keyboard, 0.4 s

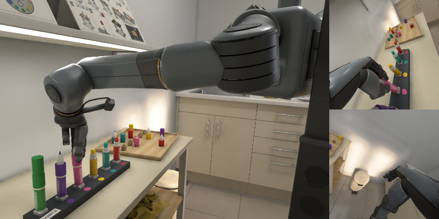R 445 76 1306, 0 100 0, -70 0 71, 96, tips 17 -13 122, 29 106 123, 6 107 125, -18 107 121. L -219 244 593, 0 100 0, 32 0 -95, 13, tips 17 -32 123, 25 -58 123, 6 -64 124, -13 -42 57. Base. Camera 358, 1 18 98, 100 -4 0

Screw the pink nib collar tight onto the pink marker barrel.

L> r2 x13 thumb -2 17 9 index 1 -8 4 middle 0 -10 6 ring 0 -2 -1
